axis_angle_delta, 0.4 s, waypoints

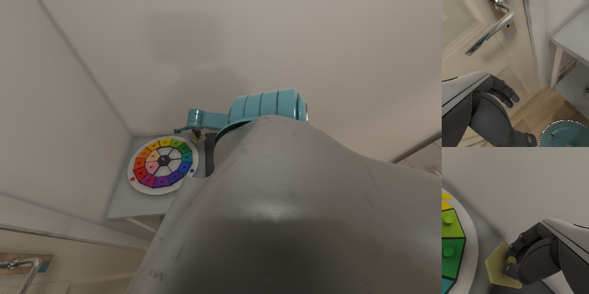R 328 -546 101, -1 0 -100, 41 -91 0, 4, tips 16 37 124, 24 58 125, 6 54 125. L 312 108 172, -37 -30 -88, -87 -22 44, 60, tips 15 -9 124, 21 -84 125, 4 -84 125. Base. Head -73 52. Camera 57 -72 672, 18 -59 -78, -96 -29 0

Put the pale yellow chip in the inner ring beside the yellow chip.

right position: 10.5 6.3 -0.1; rotation: 0.01 -0.02 1.00 25.4; gripper: 0.0; thumb: 0.0 0.8 -0.2; index: -0.1 -0.5 -0.2; middle: 0.0 -0.4 -0.2
left position: 0.0 0.0 -0.1; rotation: 0.66 0.75 -0.12 0.2; gripper: 6.0; thumb: 0.0 0.0 0.0; index: 0.0 0.0 0.0; middle: 0.0 0.0 0.0
base: 0.0 0.0 0.1
